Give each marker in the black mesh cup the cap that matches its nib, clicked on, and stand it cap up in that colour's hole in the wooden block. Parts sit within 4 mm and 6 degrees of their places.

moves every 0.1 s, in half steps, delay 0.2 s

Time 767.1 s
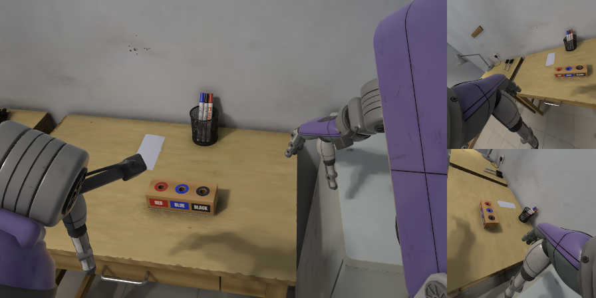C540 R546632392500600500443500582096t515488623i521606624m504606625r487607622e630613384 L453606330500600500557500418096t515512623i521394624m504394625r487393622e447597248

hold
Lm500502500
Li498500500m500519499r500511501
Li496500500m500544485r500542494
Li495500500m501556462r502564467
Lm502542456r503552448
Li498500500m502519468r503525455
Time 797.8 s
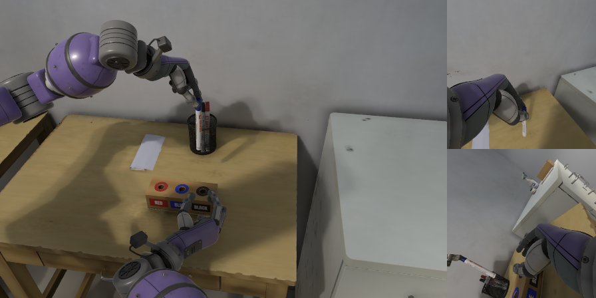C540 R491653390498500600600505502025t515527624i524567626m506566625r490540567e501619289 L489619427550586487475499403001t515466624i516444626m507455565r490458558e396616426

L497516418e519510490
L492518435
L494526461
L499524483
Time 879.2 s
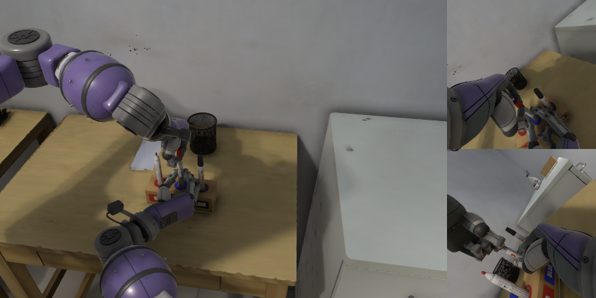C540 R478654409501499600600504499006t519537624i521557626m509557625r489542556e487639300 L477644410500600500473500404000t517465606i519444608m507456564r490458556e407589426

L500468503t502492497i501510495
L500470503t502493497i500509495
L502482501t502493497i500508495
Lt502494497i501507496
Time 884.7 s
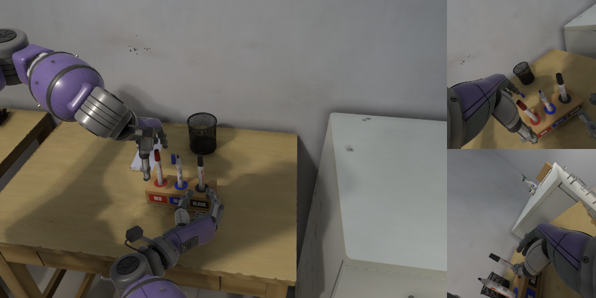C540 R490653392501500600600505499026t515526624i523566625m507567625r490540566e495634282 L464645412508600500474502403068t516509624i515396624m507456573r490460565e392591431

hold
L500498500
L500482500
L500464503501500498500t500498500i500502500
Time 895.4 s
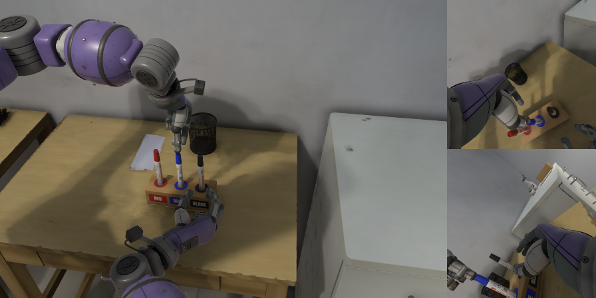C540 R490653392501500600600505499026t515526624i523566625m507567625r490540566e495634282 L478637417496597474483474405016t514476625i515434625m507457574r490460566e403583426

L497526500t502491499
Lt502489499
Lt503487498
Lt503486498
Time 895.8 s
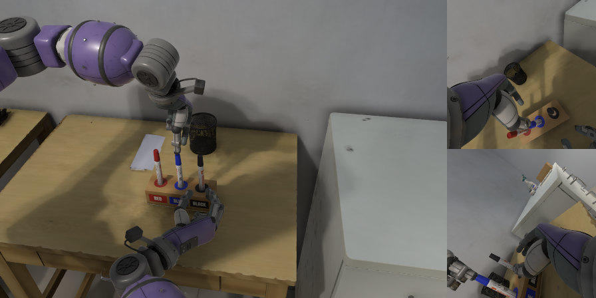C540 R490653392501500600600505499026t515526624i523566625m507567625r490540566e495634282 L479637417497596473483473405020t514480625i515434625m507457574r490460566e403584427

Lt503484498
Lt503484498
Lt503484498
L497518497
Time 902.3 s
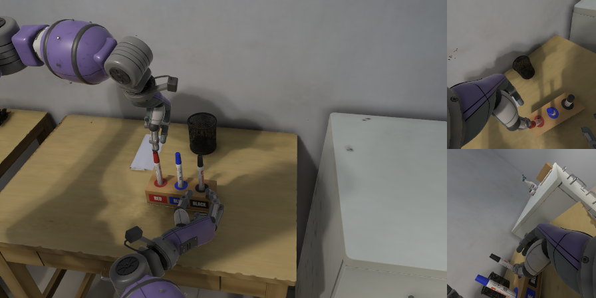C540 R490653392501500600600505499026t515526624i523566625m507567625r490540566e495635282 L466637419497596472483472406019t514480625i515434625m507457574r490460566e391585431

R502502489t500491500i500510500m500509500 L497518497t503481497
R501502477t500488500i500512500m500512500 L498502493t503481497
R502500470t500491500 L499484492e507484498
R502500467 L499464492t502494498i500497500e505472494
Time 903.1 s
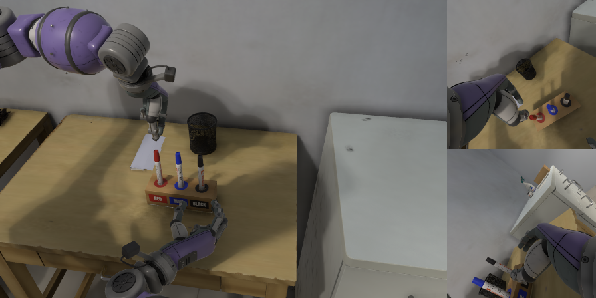C540 R490653383501500600600505499050t515515624i523579625m507580625r490540566e496633274 L465625415496597474483474405015t516471624i515426625m507457574r490460566e392578429

L495438475
L497460482e505472491
L499480492t500501500e502482494
Le500490497
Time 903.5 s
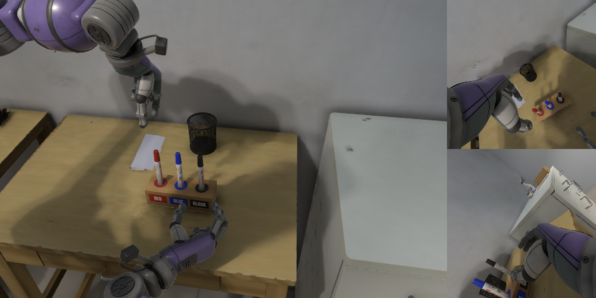C540 R490653382501500600600505499050t515514624i523579625m507580625r490540566e496633274 L464612410496597475483474405031t515485624i515421625m507457574r490460566e394572427

hold
hold
hold
hold
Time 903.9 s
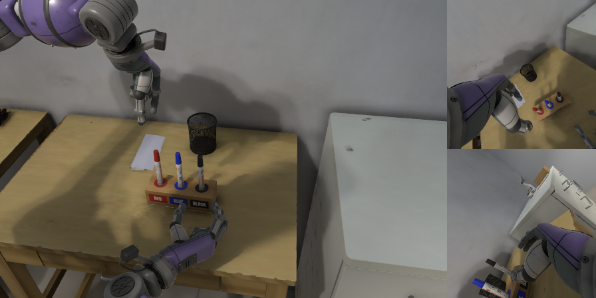C540 R490653382501500600600505499050t515514624i523579625m507580625r490540566e496633274 L465611409496597475483474405032t515486624i515421625m507457574r490460566e394570427

hold
hold
hold
hold
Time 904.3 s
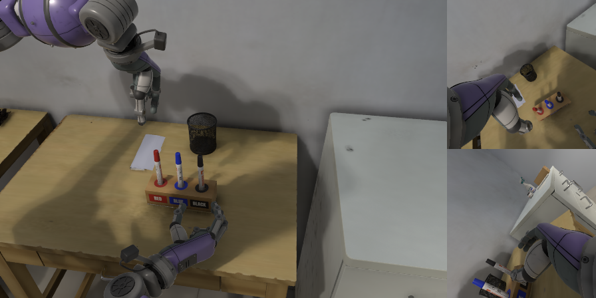C540 R490653382501500600600505499050t515514624i523579625m507580625r490540566e496633274 L465611409496597475483474405032t515486624i515421625m507457574r490460566e394571427

hold
hold
hold
hold
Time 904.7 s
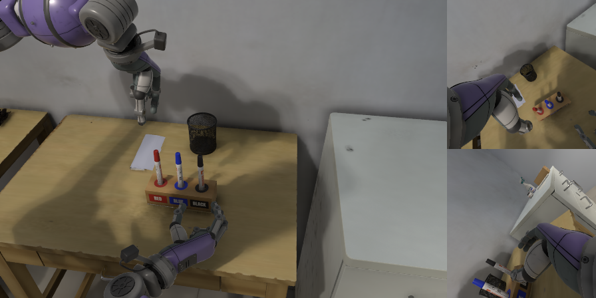C540 R490653382501500600600505499050t515514624i523579625m507580625r490540566e496633274 L465611409496597475483474405032t515486624i515421625m507457574r490460566e394571427

done
